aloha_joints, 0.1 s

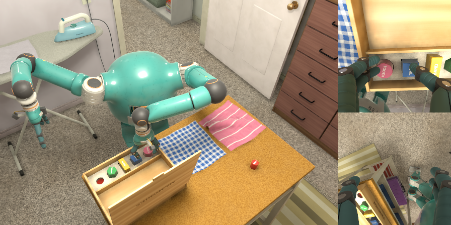R joints 113 146 -63 127 -58 98 10, 261 -460 175, 10 1 -99, -99 -7 -10, 126, tips 0 -75 146, 12 74 147, -12 74 147. L joints 145 39 -91 106 -66 77 20, 399 -46 87, 3 1 -100, 29 -96 0, 54, tips 0 36 145, 12 -35 147, -12 -35 147. Torso joints 360. Base. Camera 1115 -101 1136, -65 15 -74, 22 98 0
[2.523, 0.677, -1.594, 1.844, -1.146, 1.346, 0.346, 0.43, 0.000, 0.036, 0.145, 0.012, -0.035, 0.147, -0.012, -0.035, 0.147, 1.975, 2.543, -1.097, 2.221, -1.017, 1.706, 0.179, 1.00, 0.000, -0.075, 0.146, 0.012, 0.074, 0.147, -0.012, 0.074, 0.147, 0.360, 0.000, 0.000, 0.000]

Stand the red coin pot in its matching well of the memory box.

[2.507, 0.839, -1.614, 1.945, -1.169, 1.348, 0.197, 0.46, 0.000, 0.038, 0.145, 0.012, -0.037, 0.147, -0.012, -0.037, 0.147, 1.975, 2.542, -1.095, 2.220, -1.017, 1.707, 0.180, 1.00, 0.000, -0.075, 0.146, 0.012, 0.074, 0.147, -0.012, 0.074, 0.147, 0.360, 0.000, 0.000, 0.000]
